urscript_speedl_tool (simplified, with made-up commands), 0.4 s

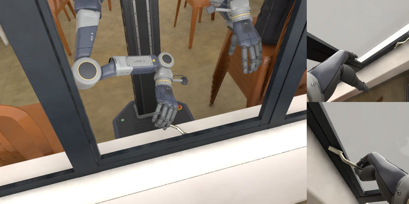R -8 676 605, -36 77 -52, 44 -35 -83, 0, tips 16 51 120, 21 58 126, 3 50 124, -13 53 121, -28 51 109. L 272 518 752, 0 100 0, -25 0 97, 96, tips 15 12 123, 21 -106 124, 4 -106 125, -13 -107 122, -28 -104 102. Camera 1382, -4 68 73, 100 6 0

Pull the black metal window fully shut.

right: speedl(in_tool([0.010, 0.025, -0.050, -0.18, -0.57, -0.33]), a=5)
right: rq_move(255)
right: set_thumb([0.000, 0.000, 0.000])
right: set_index([0.000, 0.000, 0.000])
right: set_middle([0.000, 0.000, 0.000])
right: set_ring([0.000, 0.000, 0.000])
right: set_little([0.000, 0.000, 0.000])
left: speedl(in_tool([0.000, 0.000, 0.000, 0.00, 0.00, 0.00]), a=5)
left: rq_move(0)
left: set_thumb([0.000, 0.000, 0.000])
left: set_index([0.000, 0.000, 0.000])
left: set_middle([0.000, 0.000, 0.000])
left: set_ring([0.000, 0.000, 0.000])
left: set_little([0.000, 0.000, 0.000])
